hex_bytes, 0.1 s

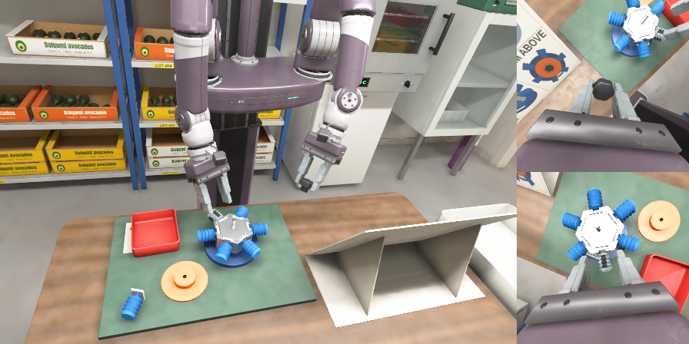R -39 542 577, 32 90 -30, -70 1 -71, 50. L 186 488 626, -27 90 -34, -77 1 63, 36. Base. Camera 656, 7 60 80, 99 -12 0

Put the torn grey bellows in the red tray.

7C57FA86F800800800781800800800800800800FEF800800800
